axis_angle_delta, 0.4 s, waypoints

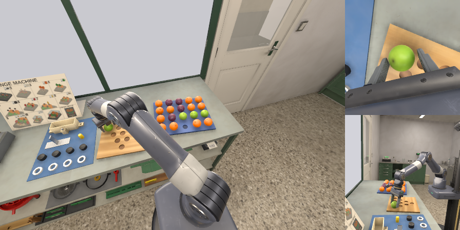R 600 384 40, 15 10 -98, 54 -84 -1, 66. Base. Camera 17 132 703, 63 -19 -75, -29 -96 0

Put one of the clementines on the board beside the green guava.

position: -1.7 -3.7 4.7; rotation: -0.69 0.11 -0.71 0.7; gripper: 7.0
base: 0.0 0.0 0.0
